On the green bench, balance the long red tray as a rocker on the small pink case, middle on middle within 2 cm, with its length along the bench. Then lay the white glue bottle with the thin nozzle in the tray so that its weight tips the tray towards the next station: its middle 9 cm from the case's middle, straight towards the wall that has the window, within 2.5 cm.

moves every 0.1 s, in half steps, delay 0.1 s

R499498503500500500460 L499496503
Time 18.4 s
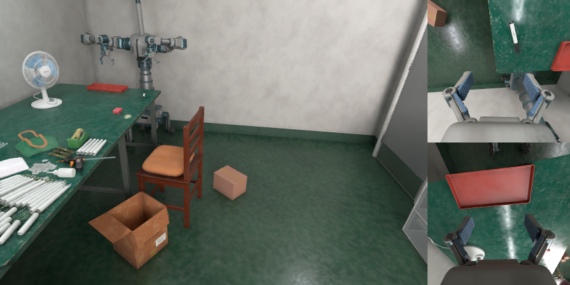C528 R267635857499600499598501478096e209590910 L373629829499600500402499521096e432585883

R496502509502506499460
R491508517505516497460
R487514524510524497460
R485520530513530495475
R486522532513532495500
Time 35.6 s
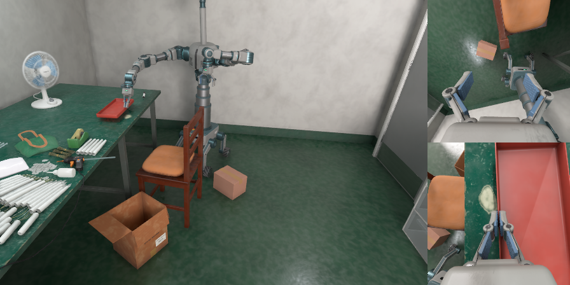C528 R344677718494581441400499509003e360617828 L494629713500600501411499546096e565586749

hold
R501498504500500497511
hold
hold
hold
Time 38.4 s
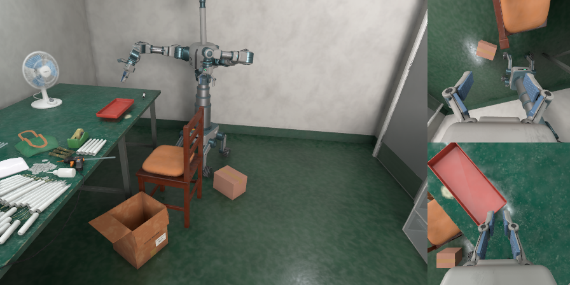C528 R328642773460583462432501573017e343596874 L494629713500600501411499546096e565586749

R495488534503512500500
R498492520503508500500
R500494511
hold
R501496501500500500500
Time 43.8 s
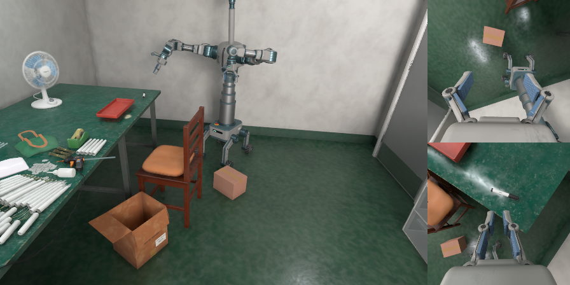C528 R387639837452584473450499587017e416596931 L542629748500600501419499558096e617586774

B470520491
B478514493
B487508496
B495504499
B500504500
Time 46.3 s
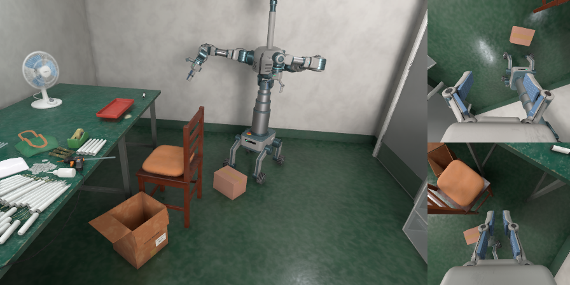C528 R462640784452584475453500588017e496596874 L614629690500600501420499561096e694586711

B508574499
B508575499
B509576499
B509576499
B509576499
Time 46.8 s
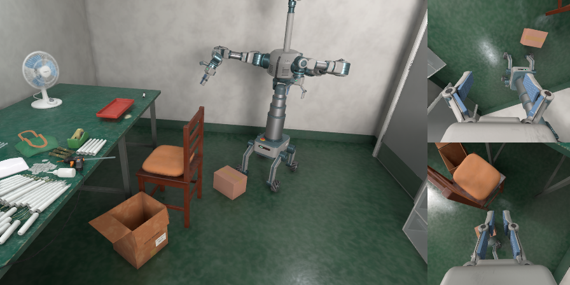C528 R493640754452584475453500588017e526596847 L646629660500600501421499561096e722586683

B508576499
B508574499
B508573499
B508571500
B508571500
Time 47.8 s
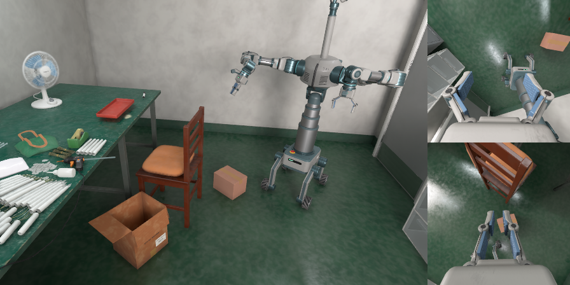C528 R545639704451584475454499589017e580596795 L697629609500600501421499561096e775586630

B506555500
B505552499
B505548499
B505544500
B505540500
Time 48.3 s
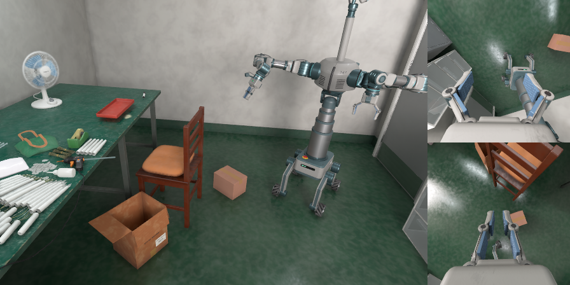C528 R566639685451584475454499589017e600596776 L717629589500600501421499562096e795586611

B504535499
B504531499
B503526500
B502522500
B502517500
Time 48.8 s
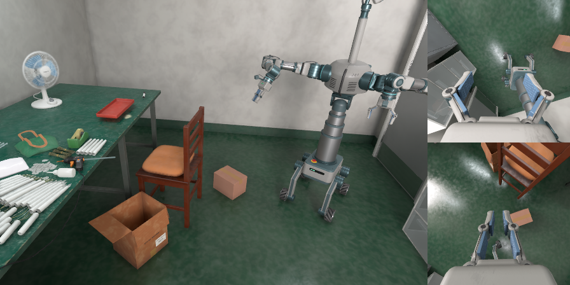C528 R577639673451584475454499589017e611596766 L729629577500600501421499562096e806586599

R500498504 B502513500
B501508500
hold
hold
hold
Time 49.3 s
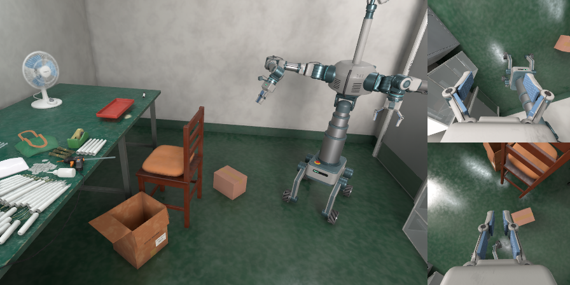C528 R581639670451584476454499589017e614596763 L733629574500600501421499562096e808586597

hold
hold
hold
E499500
E490500
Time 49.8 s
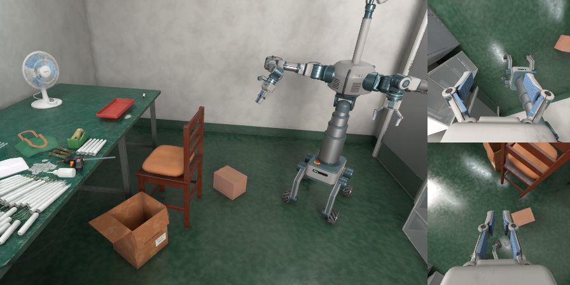C528 R581640670451584475454499589017e614596763 L732629574500600501421499562096e809586597

E474500
E453499
E430498
E407498
E385497
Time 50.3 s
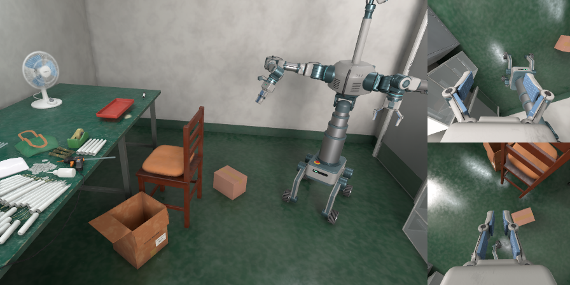C528 R581640670451584475454499589017e614596763 L732629574500600501421499562096e809586597

E366497
E349496
E336496
E326496
E319496
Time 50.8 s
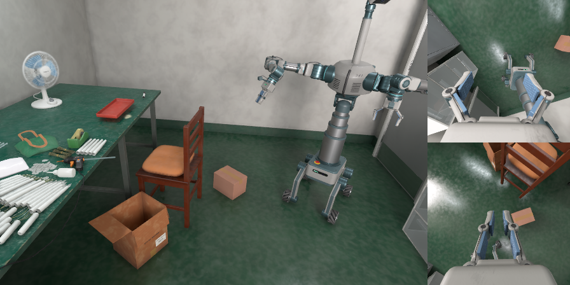C528 R581640670451584475454499589017e614596763 L732629574500600501421499562096e809586597

E316496
E316495
E320495
E326496
E338496
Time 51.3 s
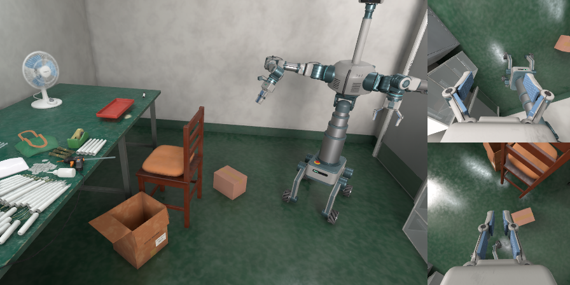C528 R581640670451584475454499589017e614596763 L732629574500600501421499562096e809586597

E352497
E370497
E390497
E412498
E435498
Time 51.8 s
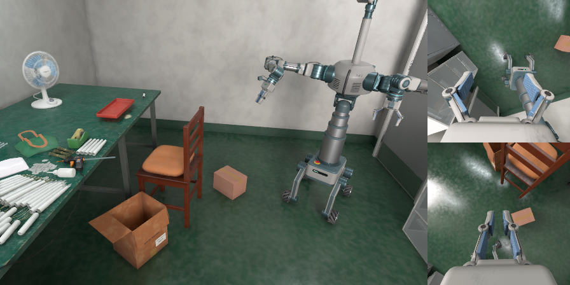C528 R581640670451584475454499589017e614596763 L732629574500600501421499562096e809586597

E459499
hold
hold
hold
hold
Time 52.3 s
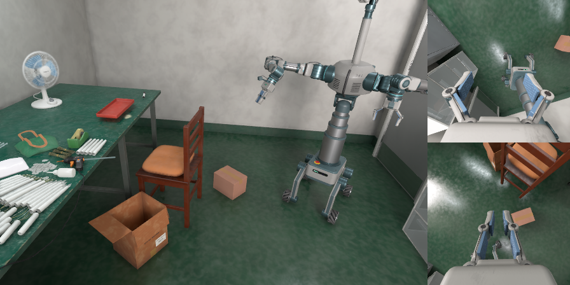C528 R581640670451584475454499589017e614596763 L732629574500600501421499562096e809586597

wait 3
B501500500
B504499500
B508498500
B512497500
B516496500
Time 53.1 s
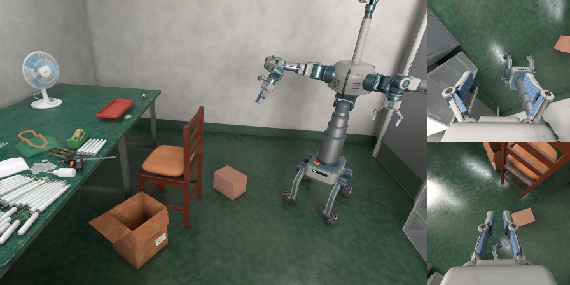C528 R579639669451584475454499589017e611596761 L730629573500600501421499562096e806586595

B520495500
B524495500
B527494500
R500498502 B531493500
B535492500
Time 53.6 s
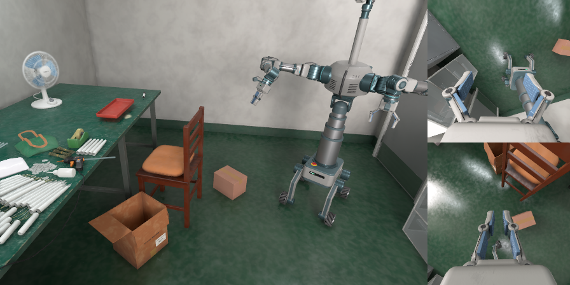C528 R569639661451584475454499589017e601596752 L721629565500600501421499562096e795586586

B537492500
B541491500
B545490500
B547490499
B550489499
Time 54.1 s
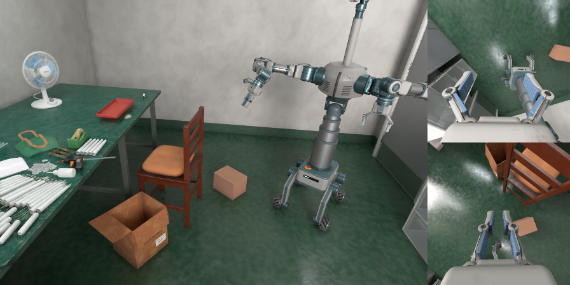C528 R550639645451584475454499589017e583596738 L701629549500600501421499562096e777586571

B553488500
B557487500
B559487500
B560487500
B563486500
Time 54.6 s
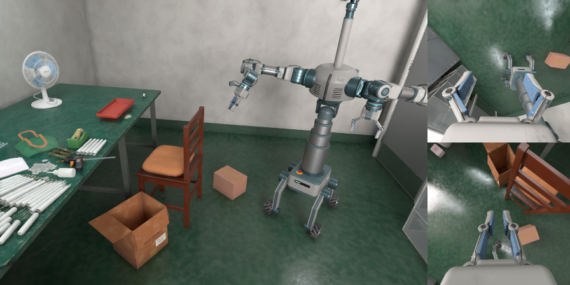C528 R528640627451584475454499589017e559596718 L679629531500600501421499562096e753586552

B565485500
B567485500
B569485499
B570485499
B572484500
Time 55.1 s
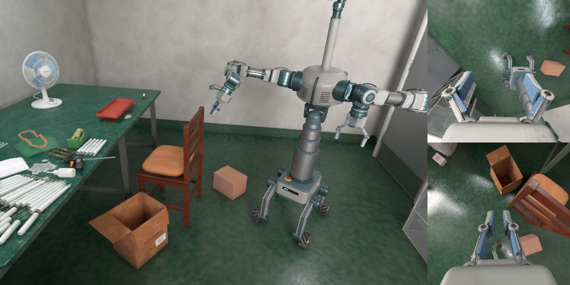C528 R499640605451584476454499589017e530596695 L651629508500600501422499562096e724586528

B573484500
B574483500
B574483500
B576483500
B575483499
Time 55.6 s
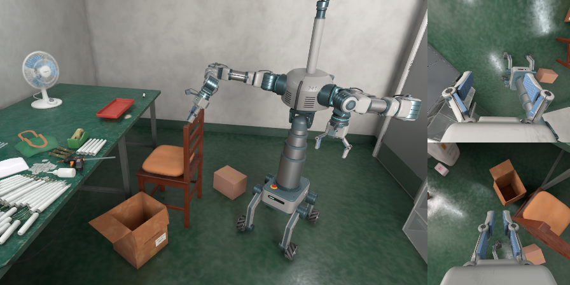C528 R465640576451584475454500589017e498596669 L616629480500600501421499562096e692586502

B575483499
B574484500
B575484500
B575483500
B574483500
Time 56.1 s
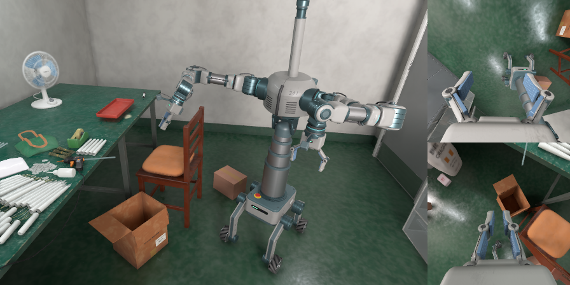C528 R436639553451584476455500589017e466596643 L587629457500600501422499562096e660586476

B573484500
B573484499
B570484499
B569485500
B567485500
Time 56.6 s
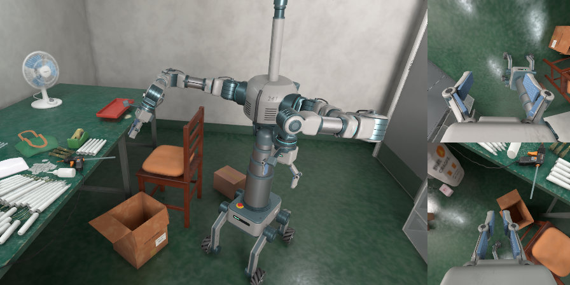C528 R405640528451584476455499589017e435596619 L556629432500600501422499562096e629586451

B565486500
B564486500
B561486500
B558486500
B556488500
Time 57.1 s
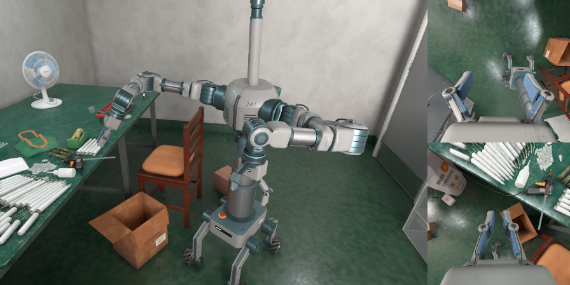C528 R377640506451584476455499589017e409596597 L528629409500600501422499562096e603586430

B554488499
B551489499
B548489500
B545490500
B542491500
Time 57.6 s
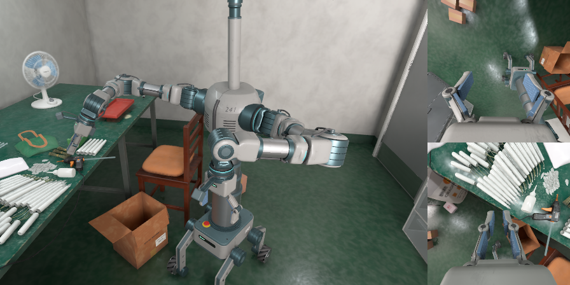C528 R355640489451584476455499589017e387596580 L506629392500600501422499562096e581586412

B538492500
B534492500
B531493500
B528494500
B524495500
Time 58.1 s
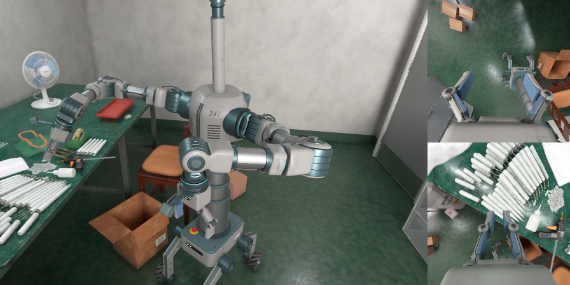C528 R339640476451584476455500589017e373596568 L490629379500600501422500562096e567586400

B520495500
B516496500
B513497500
B509498500
B505499500
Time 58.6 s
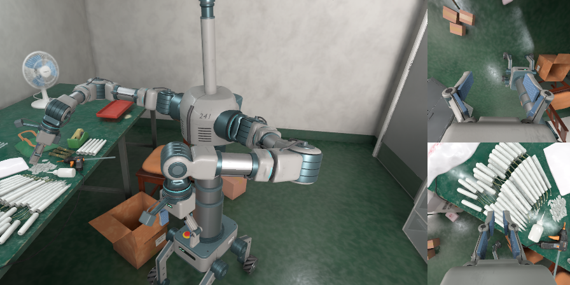C528 R332640471451584476455500589017e366596563 L483629374500600501422500562096e560586395

hold
hold
hold
hold
hold
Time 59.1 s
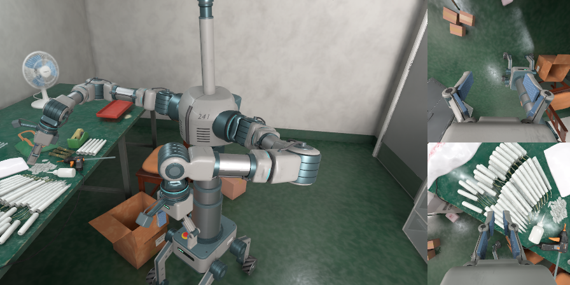C528 R332640470451584476455500589017e366596563 L483629373500600501422499562096e560586395

R499510527498508502540
R496524554498516502540
R495538576498520502540
R494542585499524504529
R496546593499526504500
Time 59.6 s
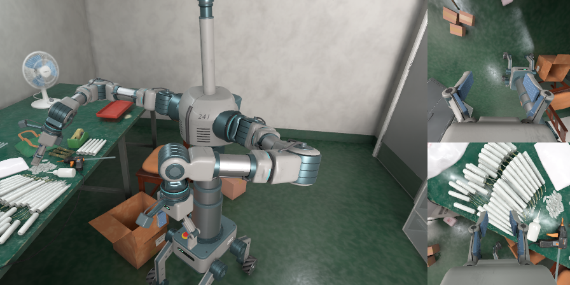C528 R331646482447583481465500594062e368600574 L483629373500600501422499562096e560586395

R497544590499526504500
R500546592499526504500
R503546589501524506500
R505540577501522504500
R505532564501520504500
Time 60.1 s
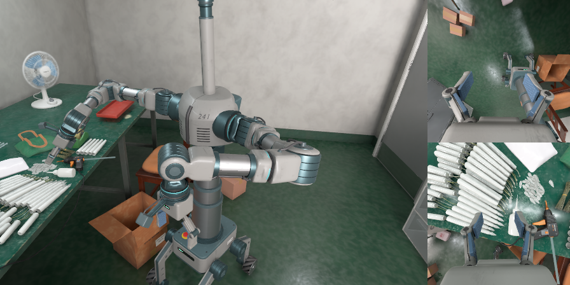C528 R331660507440580494490500599064e374605589 L483629373500600501422499562096e560586395

R505522546500514502500
R506512529500508502500
R503506518500506502500
R502502510
R503498506
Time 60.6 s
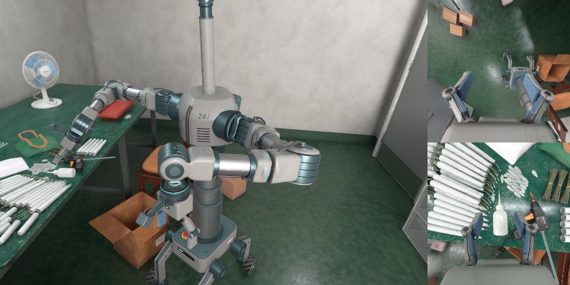C528 R331664515438579499498500600064e377606593 L483629373500600501422500562096e559586395

hold
hold
R502496500
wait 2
R504522499500500500497
R506546499500498500500
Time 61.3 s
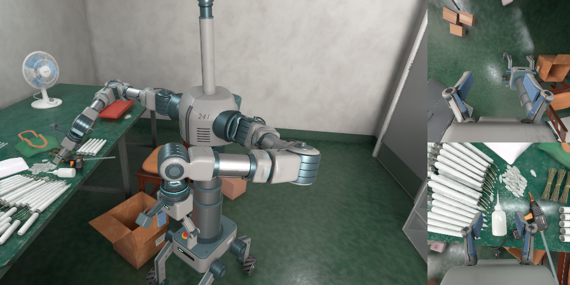C528 R331668515438579499498500600061e376607593 L483629373500600501422499562096e559586395

R504552501
R504546501500498500500
R504542501
R504536499
R502530500
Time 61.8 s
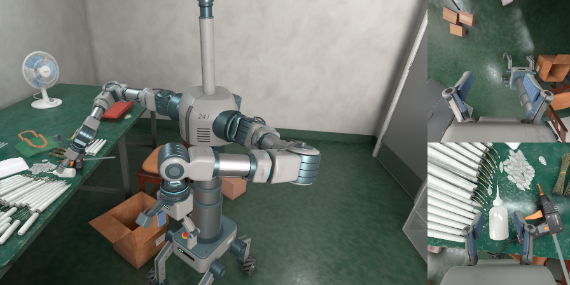C528 R332680515438579498497500600061e375609590 L483629373500600501422499562096e559586395

R502522502
R502512502
R502504500
R502500500
hold
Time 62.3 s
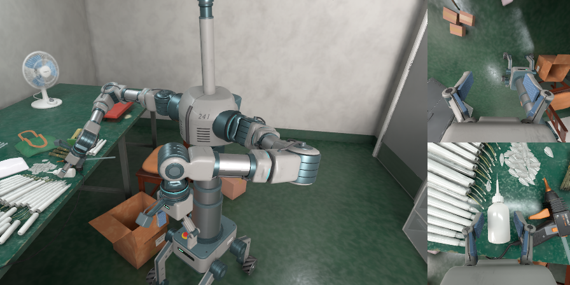C528 R332684515438579498496500600061e374610589 L483629373500600501422499562096e559586395

hold
hold
R502496502500500500469
hold
hold
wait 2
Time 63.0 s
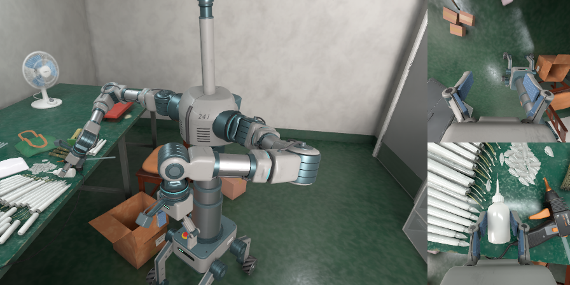C528 R332684515439579498496500600044e374610589 L483629373500600501422499562096e559586395

hold
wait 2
R502464502
R502432502
R499414506
R495414517500502500500
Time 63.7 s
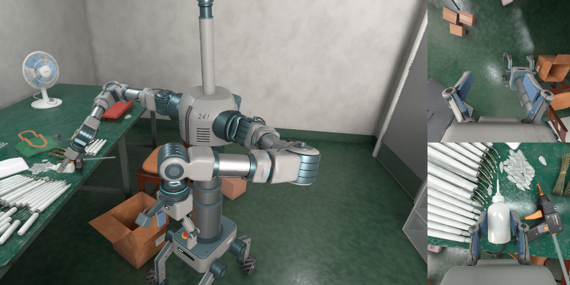C528 R332672516439579498496500600044e376608593 L483629373500600501422500562096e559586395

R484426544500514502500
R472444573501526504500
R465456592501530504500
R465464601501530504500e530506541 Le495500497
R467470602501532506500
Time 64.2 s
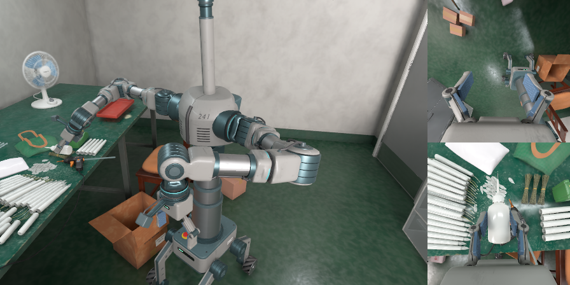C528 R323658538438577512520500598044e384607604 L483629373500600501422499562096e559586395

R469472602501532506500
R473476603503530504500
R476476605503530504500
R479478608503530506500e528506527
R482480607503530506500e527508525
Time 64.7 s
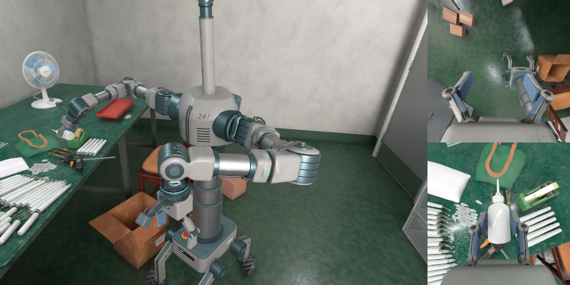C528 R316653566441575530546500589044e393608613 L483629373500600501422499562096e559586395

R485484609503528504500e527506523
R487486609503528504500e527504523
R491490610503528504500e524506518
R495492609503530504500e522506516
R497492607503528504500e521504514
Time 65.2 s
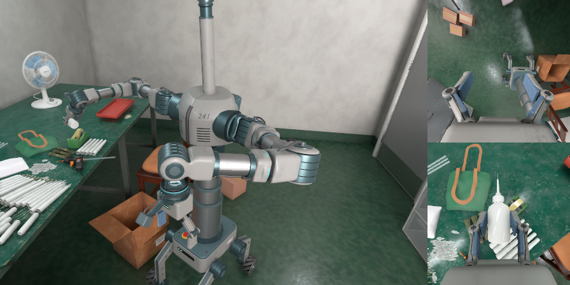C528 R312651595450573546568500573044e401610620 L483629373500600501422499562096e559586395

R499494608505528505500e519502513
R503498609505528503500
R505500607503528504500
R507500607503528504500
R511502608505526503500e509504506
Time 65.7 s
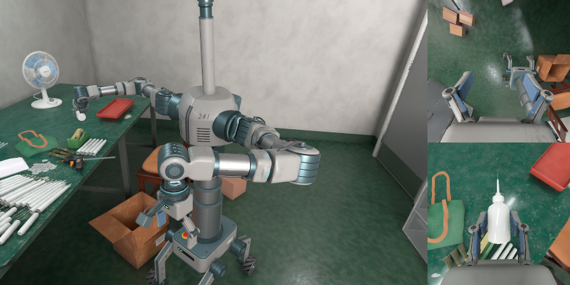C528 R312652622461571559583500556044e406610623 L483629373500600501422499562096e559586395

R515504607505526503500e511506506
R517508607505526503500e505504503
R519510606504526501500e498504500
R521512606504526501500
R524512603505526503500
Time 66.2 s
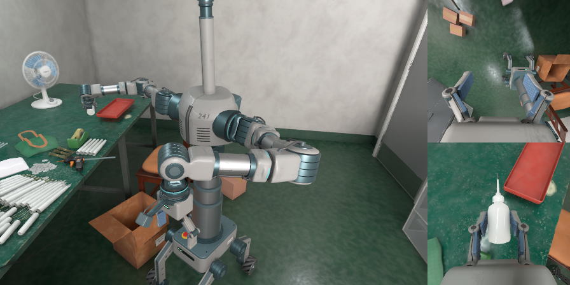C528 R316656651476568569594499534044e408611624 L483629373500600501422499562096e559586395

R526514603504526501500
R530516598504526501500e484506491 Le496502499
R531518598504526499500e483510485
R532518590504524499500e474510483
R528516578504520499500
